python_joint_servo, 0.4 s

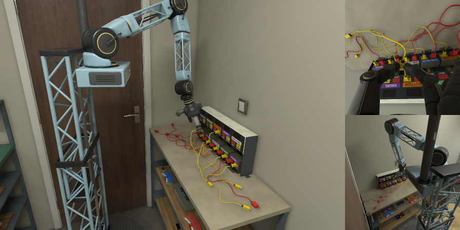R joints -37 62 -20 127 -12 -27 -46, 589 126 211, 37 -2 -93, 4 100 -1, 7, tips 0 -18 175, 30 126 156, 0 12 177, -30 123 158. Torso joints 953. Base. Camera 285 -1076 737, 11 94 -34, 99 -11 2
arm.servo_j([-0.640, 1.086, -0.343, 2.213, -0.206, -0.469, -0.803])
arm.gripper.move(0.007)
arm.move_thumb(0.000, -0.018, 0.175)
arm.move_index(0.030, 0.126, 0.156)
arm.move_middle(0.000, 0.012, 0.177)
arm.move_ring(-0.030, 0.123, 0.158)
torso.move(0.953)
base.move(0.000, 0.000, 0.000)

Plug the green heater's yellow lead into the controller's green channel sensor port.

arm.servo_j([-0.680, 1.099, -0.305, 2.089, -0.310, -0.407, -0.869])
arm.gripper.move(0.000)
arm.move_thumb(0.000, 0.006, 0.163)
arm.move_middle(0.000, -0.023, 0.156)
arm.move_ring(-0.030, 0.127, 0.154)
